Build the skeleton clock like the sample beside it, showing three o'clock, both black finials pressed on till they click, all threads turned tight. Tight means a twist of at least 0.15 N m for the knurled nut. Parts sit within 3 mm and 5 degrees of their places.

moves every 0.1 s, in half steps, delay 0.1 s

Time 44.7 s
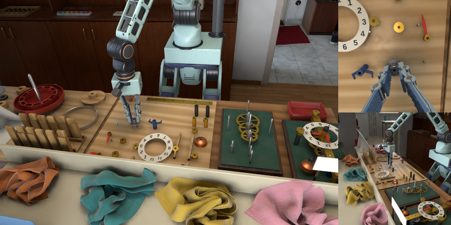C538 R458655447500600501400500503017e497526499

hold
R500496500
R500482500
R503464499
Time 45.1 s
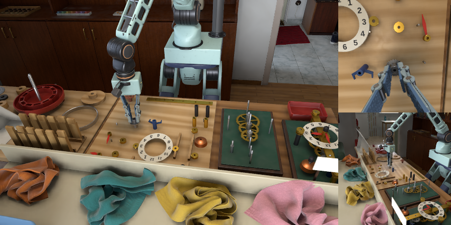C538 R458654447500600501400500503017e497526499

R519446493
R542436484
R567444475
R585458470500498500500
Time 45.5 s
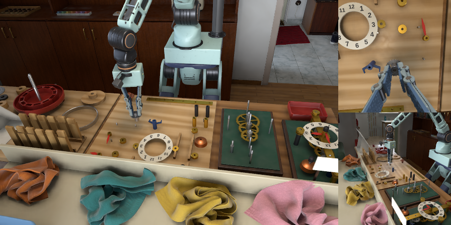C538 R463644446500600501400500503017e501521503

R592472465
R595478465
R596482463
R596486463e545504494
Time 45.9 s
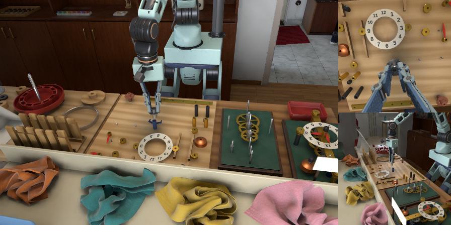C538 R482636438500600501400500502017e511518505

R596488463500498500500
R595490465
R598492464
R598494464
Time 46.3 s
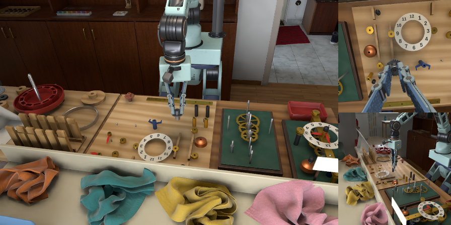C538 R503634430499600501400499501017e520519504

R595496465498498499500
R596496463
R596500463
R596502463
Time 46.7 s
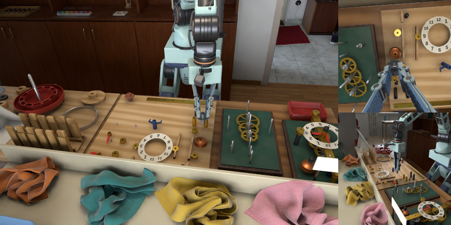C538 R525633422499600501400499500017e528523500

R597504466
R595506465500498500500
R592510465
R583514469
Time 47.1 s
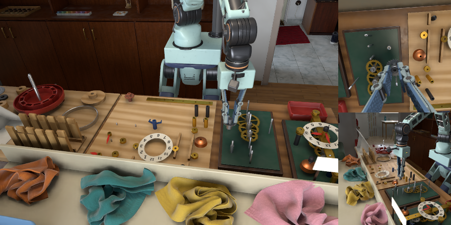C538 R546633414499600501400499500017e537531494

R560518478
R535518487
R516512494
hold
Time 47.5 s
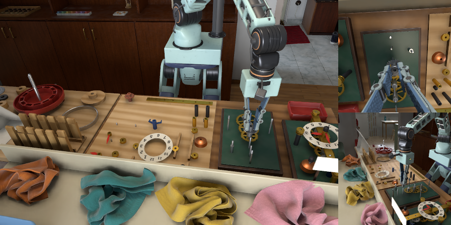C538 R560637409499600501400499500017e543539489

hold
hold
hold
R498502499498498499500
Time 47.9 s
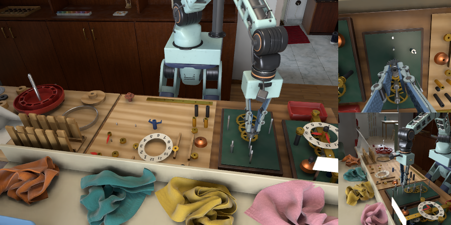C538 R561638409499600501400499500017e543539489

R498508499
R498510499
R500512500
R500520500
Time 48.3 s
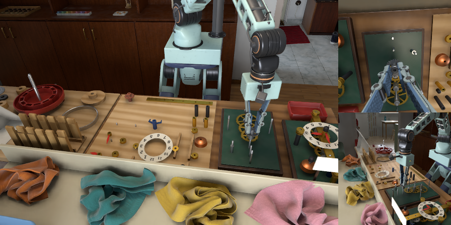C538 R560640409500600500400500499017e543539489

R500530500
R500538500
R499542502
R500534500
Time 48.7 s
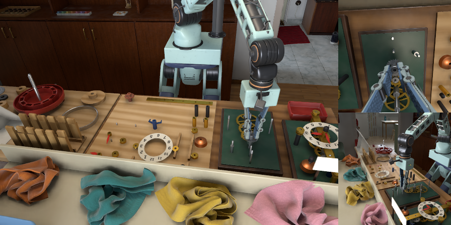C538 R561647409500600500400500499017e543541488

R500522500
R500510500
hold
hold
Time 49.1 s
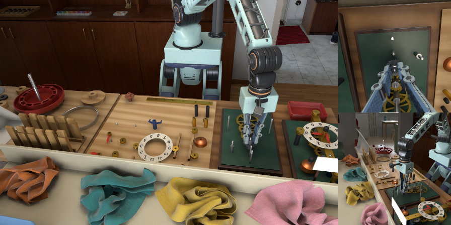C538 R561651409500600500400500499017e544543486

R500500500501500498511
hold
hold
R500500500
R500496500
